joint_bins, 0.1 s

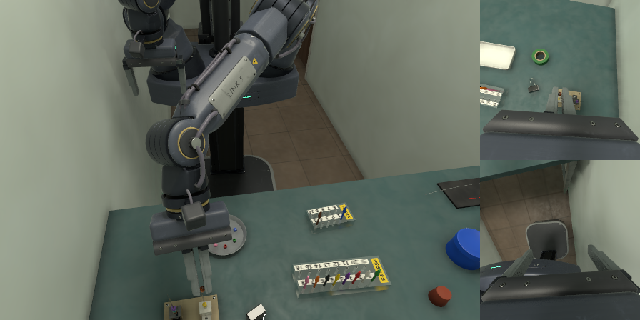R joints 88 -57 79 139 44 58 -39, 260 -165 187, 0 0 -100, 0 -100 0, 110. L joints -21 81 13 34 -62 54 -122, 745 -52 136, 56 9 -82, 16 -99 1, 7. Torso joints 554. Camera 936 -3 599, -70 5 -71, 7 100 0

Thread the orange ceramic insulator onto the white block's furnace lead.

128 128 128 128 128 128 128 255 128 128 128 128 128 128 128 10 128
